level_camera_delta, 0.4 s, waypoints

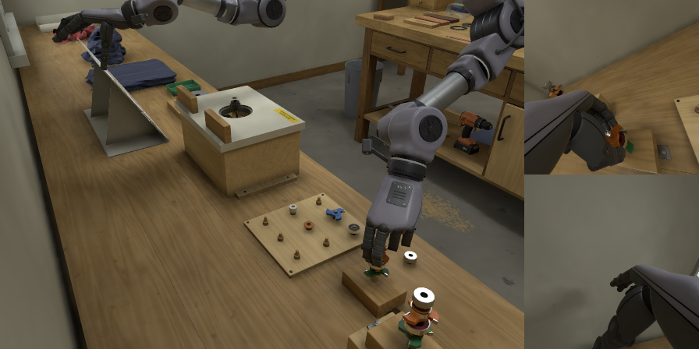R -437 274 1010, -57 80 -18, -82 -56 11, 96, tips 15 -12 123, 26 105 124, 5 106 125, -16 106 122, -40 102 103. L 191 516 564, 0 100 0, 49 0 87, 31, tips 15 -22 124, 22 -68 125, 5 -68 125, -12 -43 56, -28 -40 51. Base. Camera 1463, -1 53 85, 100 3 0

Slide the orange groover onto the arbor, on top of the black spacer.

R501500500500500500500 L501484499500500500503t500502500i500498500m500498500r500501501l500501501 B500500500
